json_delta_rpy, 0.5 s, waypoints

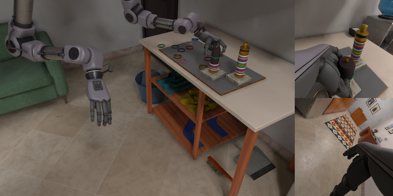R 298 -288 765, -8 -23 -97, 89 -46 3, 96, tips 15 -12 123, 26 105 124, 5 106 125, -16 106 122, -40 102 103. L 522 354 786, 43 -45 -79, -66 -75 7, 27, tips 15 -17 109, 23 -74 109, 5 -44 67, -12 -41 60, -27 -39 54. Base. Camera 855 -779 1363, -45 66 -59, 84 54 -4

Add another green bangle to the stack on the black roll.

{"right": {"position": {"x": 0.4, "y": -0.3, "z": 0.3}, "thumb": {"thumb_x": 0.0, "thumb_y": 0.1, "thumb_z": 0.0}, "index": {"index_x": 0.0, "index_y": -0.1, "index_z": 0.0}, "middle": {"middle_x": 0.0, "middle_y": -0.1, "middle_z": 0.0}, "ring": {"ring_x": 0.0, "ring_y": -0.1, "ring_z": 0.0}, "little": {"little_x": 0.0, "little_y": -0.1, "little_z": 0.0}}, "left": {"position": {"x": 0.2, "y": -0.6, "z": -41.8}, "rotation": {"roll": -2.1, "pitch": -1.9, "yaw": 0.1}, "grip": 0.12, "thumb": {"thumb_x": 0.7, "thumb_y": -3.5, "thumb_z": -0.7}, "index": {"index_x": 0.0, "index_y": 3.0, "index_z": -1.0}, "middle": {"middle_x": 0.0, "middle_y": 0.0, "middle_z": 0.2}, "ring": {"ring_x": 0.2, "ring_y": 0.5, "ring_z": 0.7}, "little": {"little_x": 0.2, "little_y": 0.4, "little_z": 0.5}}, "base": {"forward": 0.1, "left": -0.1, "turn_left": 0.0}}
